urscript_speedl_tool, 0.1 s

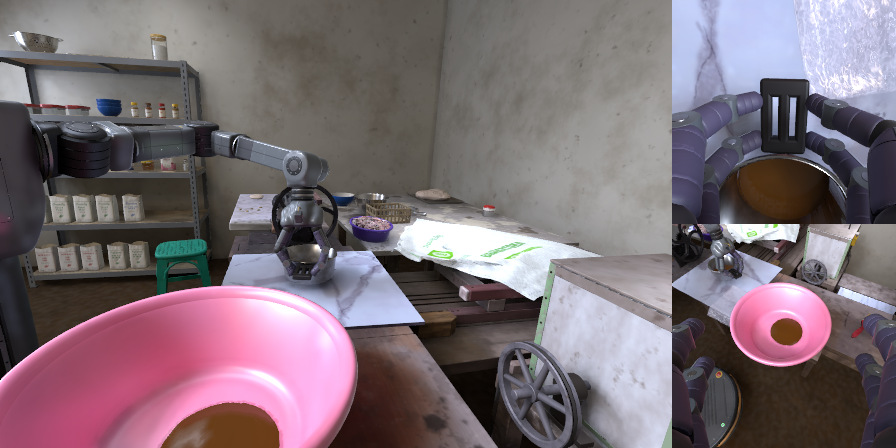R -425 -79 178, 64 58 51, 64 -4 -76, 151, tips 22 -87 176, 22 87 176, -22 87 176, -22 -87 176. L -76 340 823, 4 98 -19, -100 4 4, 41, tips 22 30 175, 22 -30 175, -22 -30 176, -22 30 176. Camera 1136, 1 26 97, 100 -3 0

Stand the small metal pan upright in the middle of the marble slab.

speedl(in_tool([0.000, 0.000, 0.000, 0.00, 0.00, 0.00]), a=5) # right
rq_move(0) # right
set_thumb([0.000, 0.000, 0.000]) # right
set_index([0.000, 0.000, 0.000]) # right
set_middle([0.000, 0.000, 0.000]) # right
set_ring([0.000, 0.000, 0.000]) # right
speedl(in_tool([-0.004, 0.000, 0.019, 0.00, 0.00, 0.00]), a=5) # left
rq_move(212) # left
set_thumb([0.000, 0.000, 0.000]) # left
set_index([0.000, 0.000, 0.000]) # left
set_middle([0.000, 0.000, 0.000]) # left
set_ring([0.000, 0.000, 0.000]) # left
